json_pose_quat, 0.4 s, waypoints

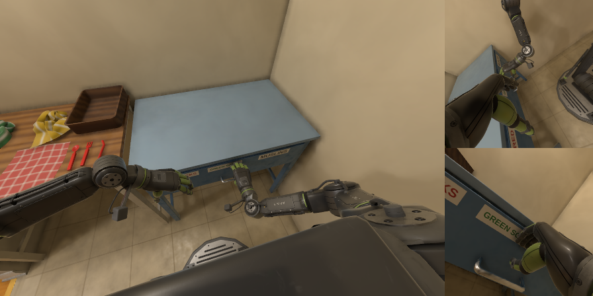R 448 -175 738, 70 1 -71, 71 -2 70, 36, tips 15 21 124, 21 72 125, 4 72 125, -12 73 122, -28 75 109. L 329 92 904, -1 1 -100, -3 100 1, 96, tips 15 11 123, 21 -104 125, 4 -104 125, -13 -105 122, -28 -103 103. Base. Head -15 52. Camera 93 -19 1430, 59 -16 -79, -26 -97 0
{"right": {"position": [0.448, -0.175, 0.738], "rotation": [0.263, 0.657, 0.650, 0.276], "gripper": 0.036, "thumb": [0.015, 0.021, 0.124], "index": [0.021, 0.072, 0.125], "middle": [0.004, 0.072, 0.125], "ring": [-0.012, 0.073, 0.122], "little": [-0.028, 0.075, 0.109]}, "left": {"position": [0.329, 0.092, 0.904], "rotation": [0.003, 0.013, -1.000, -0.003], "gripper": 0.096, "thumb": [0.015, 0.011, 0.123], "index": [0.021, -0.104, 0.125], "middle": [0.004, -0.104, 0.125], "ring": [-0.013, -0.105, 0.122], "little": [-0.028, -0.103, 0.103]}, "base": [0.000, 0.000, 0.000], "head": [-0.263, 0.909]}

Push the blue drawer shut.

{"right": {"position": [0.457, -0.177, 0.738], "rotation": [0.262, 0.659, 0.650, 0.274], "gripper": 0.038, "thumb": [0.015, 0.021, 0.125], "index": [0.021, 0.073, 0.125], "middle": [0.004, 0.076, 0.126], "ring": [-0.012, 0.073, 0.121]}, "left": {"thumb": [0.015, 0.011, 0.124], "index": [0.021, -0.103, 0.124], "ring": [-0.013, -0.105, 0.121]}, "head": [-0.265, 0.909]}
